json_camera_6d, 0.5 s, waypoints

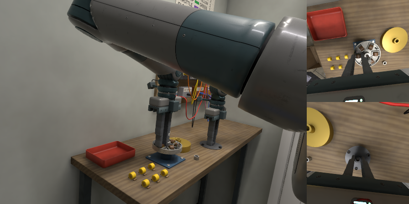R 272 189 981, -10 98 18, 64 -8 76, 24. L 29 144 749, -10 98 18, 64 -7 76, 24. Base. Camera 349, 9 -98 -18
{"right": {"position": [0.272, 0.189, 0.981], "rotation": [-0.761, -0.187, 0.621, 0.642, -0.076, 0.763], "gripper": 0.024}, "left": {"position": [0.029, 0.144, 0.749], "rotation": [-0.761, -0.186, 0.622, 0.641, -0.073, 0.764], "gripper": 0.024}, "base": [0.000, 0.000, 0.000]}

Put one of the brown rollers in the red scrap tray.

{"right": {"position": [0.272, 0.189, 0.981], "rotation": [-0.761, -0.188, 0.621, 0.641, -0.075, 0.764], "gripper": 0.000}, "left": {"position": [0.029, 0.148, 0.750], "rotation": [-0.761, -0.187, 0.621, 0.641, -0.074, 0.764], "gripper": 0.015}, "base": [0.000, 0.000, 0.000]}
